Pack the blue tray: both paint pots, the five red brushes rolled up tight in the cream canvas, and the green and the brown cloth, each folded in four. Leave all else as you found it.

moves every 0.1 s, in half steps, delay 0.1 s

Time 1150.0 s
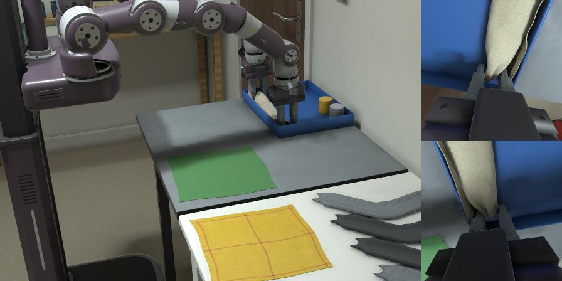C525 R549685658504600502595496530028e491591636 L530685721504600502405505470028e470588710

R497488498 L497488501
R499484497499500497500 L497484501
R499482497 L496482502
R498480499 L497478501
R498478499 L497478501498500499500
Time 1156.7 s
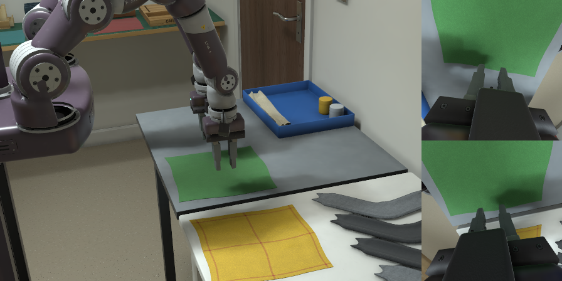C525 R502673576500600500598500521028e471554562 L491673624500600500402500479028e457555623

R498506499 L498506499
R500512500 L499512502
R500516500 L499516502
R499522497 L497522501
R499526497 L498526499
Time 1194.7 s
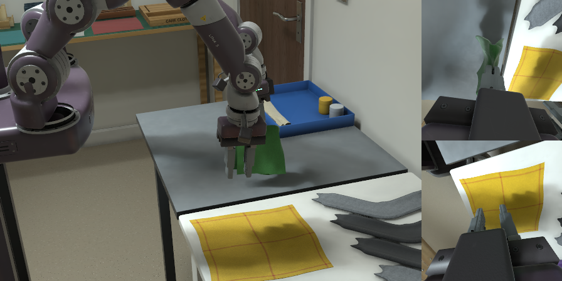C525 R509655534491600503597508521030e471542533 L524652586511599492523490403003e460559605

hold
hold
hold
B501504501
B504515504
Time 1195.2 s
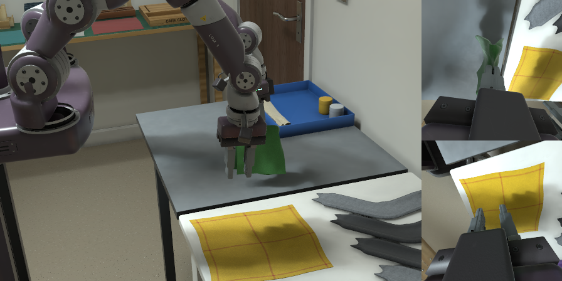C525 R509655534491600503597508522030e471542533 L524652587511599492523490403003e460559606

B508530507
L498498511497500501500 B512544510
B514552512
B515554513
B514550512
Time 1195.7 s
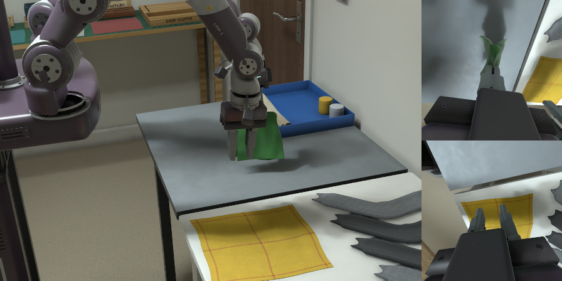C525 R511655563491600502596508525030e473542559 L524653616511599492527489404003e459559632

B511540509
B507525506
B504510503
B510501500
B523499499
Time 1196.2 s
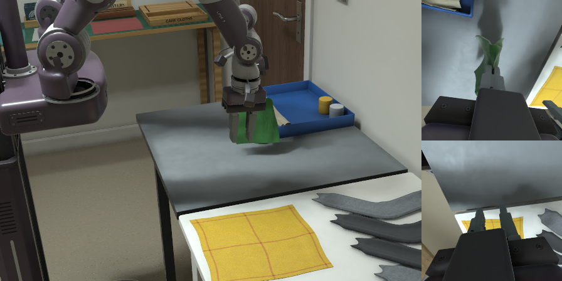C525 R512655576491600502596508527030e476542573 L524652630512599492529489405003e460559645

B538499500
B547500500
B552500500
B550501500
B543500500
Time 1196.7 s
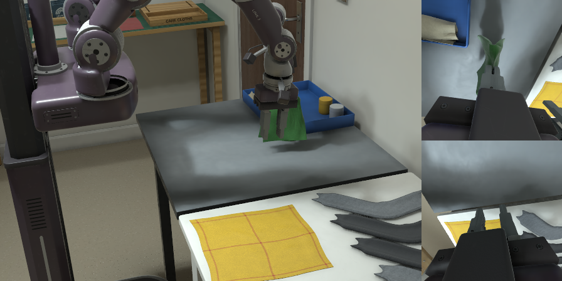C525 R537656583491600502596508527030e498542579 L548653636511599492529489405003e483559651

B532500499
B517500500
hold
hold
hold
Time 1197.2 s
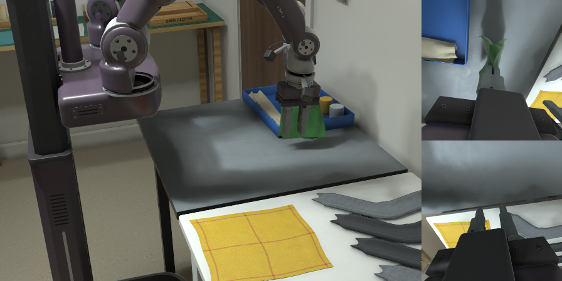C525 R543655585491600503596508527030e506542582 L555652638511599492529489405003e490558654

L501500503
hold
hold
hold
hold
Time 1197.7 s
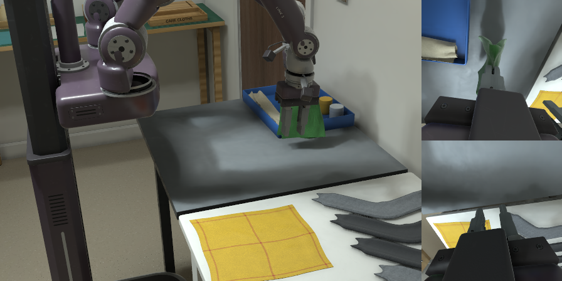C525 R544655585491600503596508527030e506542582 L556653638511599492529489405003e491559654

hold
hold
hold
hold
hold
